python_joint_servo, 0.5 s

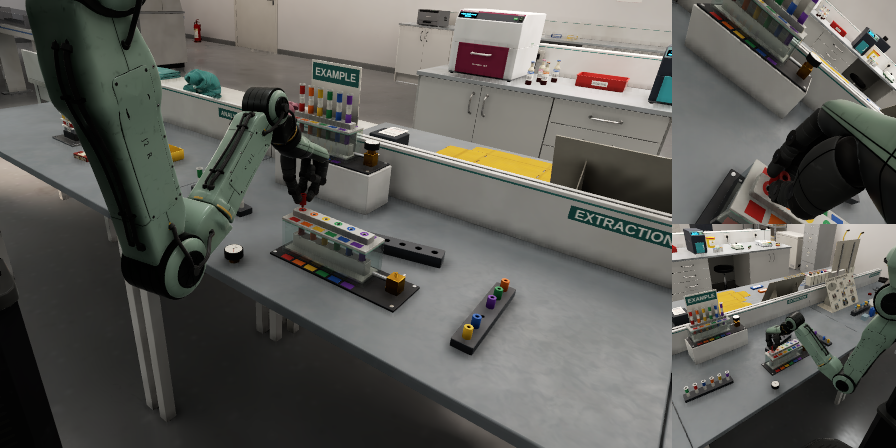R joints -24 4 124 -8 -89 10, 532 191 151, 4 1 -100, 98 20 4, 4, tips 19 44 148, 31 64 150, 8 69 150, -13 52 67. Torso joints 705. Base. Camera -93 -591 587, 61 65 -45, 74 -66 5
arm.servo_j([-0.421, 0.064, 2.168, -0.143, -1.558, 0.175])
arm.gripper.move(0.004)
arm.move_thumb(0.019, 0.044, 0.148)
arm.move_index(0.031, 0.064, 0.150)
arm.move_middle(0.008, 0.069, 0.150)
arm.move_ring(-0.013, 0.052, 0.067)
torso.move(0.705)
base.move(0.000, 0.000, 0.000)

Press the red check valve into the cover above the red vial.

arm.servo_j([-0.422, 0.045, 2.137, -0.144, -1.509, 0.184])
arm.gripper.move(0.000)
arm.move_thumb(0.021, 0.058, 0.143)
arm.move_index(0.029, 0.057, 0.148)
arm.move_middle(0.007, 0.058, 0.145)
